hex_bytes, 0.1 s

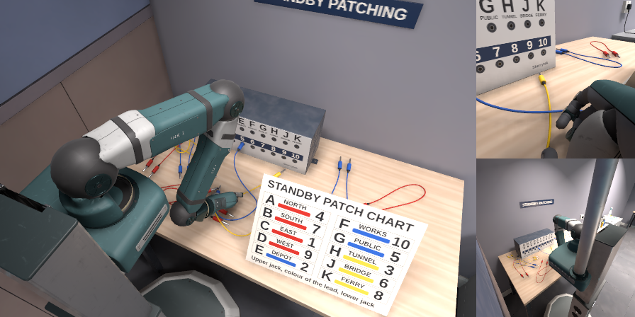R -82 927 627, 0 74 67, 100 -3 3, 17, tips 17 24 106, 17 69 107, 7 43 74. Base. Camera 963, -3 76 65, 100 5 0

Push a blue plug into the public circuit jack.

81276F86D8628157A9D638008268008007E37F380D8017F1800800800
